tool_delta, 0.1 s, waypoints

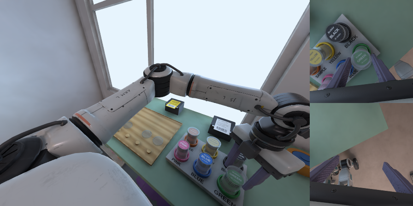R 462 229 -206, 0 100 0, 31 0 -95, 128. L 277 382 174, 0 100 -1, 21 -1 -98, 59. Base. Camera 502, 0 52 86, 100 0 0

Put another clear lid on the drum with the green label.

R500500500500500499500 L499500505501500501497 B500500500
